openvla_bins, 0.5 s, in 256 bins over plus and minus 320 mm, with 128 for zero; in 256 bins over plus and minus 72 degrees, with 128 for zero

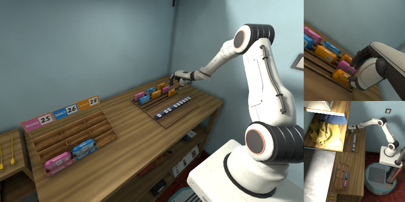R 181 -119 1149, -28 57 77, -61 -73 32, 34, tips 21 39 177, 34 94 178, 9 95 178, -14 57 94, -30 56 84. Base. Camera 1493, 4 -81 -59

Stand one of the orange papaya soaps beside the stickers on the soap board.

126 140 138 121 131 123 41 128 131 128 128 125 128 128 125 128 128 128 128 128 128 128 128 128 128
